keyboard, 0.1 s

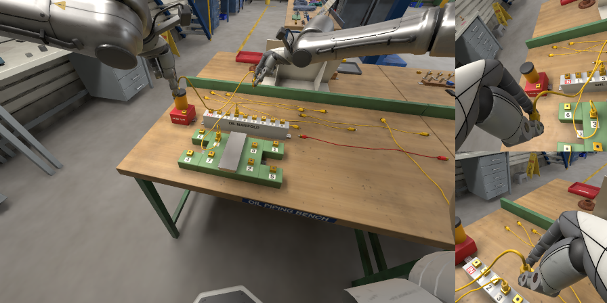R 107 298 657, -52 85 -5, -11 0 99, 2, tips 16 37 135, 18 62 136, 7 49 68, -11 47 60. L -141 229 458, 15 99 2, 26 -2 -96, 2, tips 16 -38 134, 17 -62 137, 7 -49 68, -11 -47 60. Base. Head -9 46. Camera 540, 0 72 69, 100 0 0

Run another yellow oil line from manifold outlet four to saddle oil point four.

R> d1 f8 e2 x2 L> d1 l2 x2
